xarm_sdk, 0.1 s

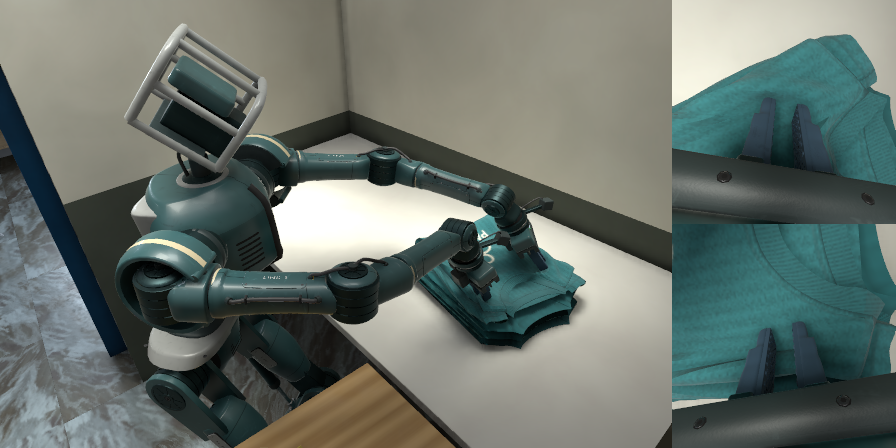R 581 131 883, 29 26 -92, 64 -76 -1, 17. L 722 262 883, 55 5 -83, 6 -100 -2, 17. Base. Camera 508 -767 1640, -23 81 -53, 97 22 -9
right.set_servo_cartesian([580.9, 131.3, 882.8, -179.5, -22.9, 39.9])
right.set_gripper_position(131)
left.set_servo_cartesian([722.2, 261.7, 883.0, -178.9, -33.7, 2.9])
left.set_gripper_position(132)
base.move(0.0, 0.0, 0.0)

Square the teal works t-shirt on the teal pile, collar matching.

right.set_servo_cartesian([584.6, 127.2, 880.8, -179.6, -22.8, 39.9])
right.set_gripper_position(132)
left.set_servo_cartesian([725.8, 257.1, 882.0, -179.1, -33.7, 2.8])
base.move(0.0, 0.2, 0.0)
